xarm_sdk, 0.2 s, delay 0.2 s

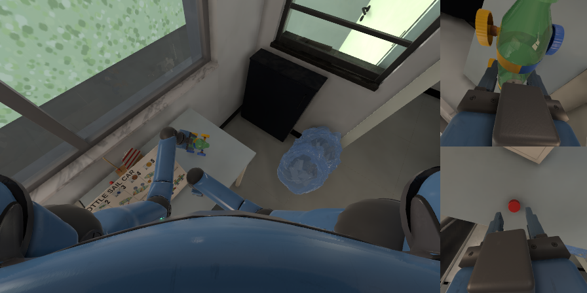R 312 97 60, 0 0 -100, 98 -18 0, 50. L 565 150 128, 33 -32 -89, -87 25 -42, 61. Base. Camera 95 -1 941, 48 -1 -88, -2 -100 0
right.set_servo_cartesian([311.9, 96.9, 60.5, 179.8, 0.1, 79.7])
right.set_gripper_position(449)
left.set_servo_cartesian([565.1, 149.9, 127.9, -155.0, -11.1, -111.4])
left.set_gripper_position(554)
base.move(0.0, 0.0, 0.0)

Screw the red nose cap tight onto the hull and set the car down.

right.set_servo_cartesian([313.1, 97.9, 38.8, 179.8, 0.1, 79.7])
left.set_servo_cartesian([564.6, 150.1, 128.1, -154.9, -11.1, -111.4])
left.set_gripper_position(531)
base.move(0.0, 0.1, 0.0)
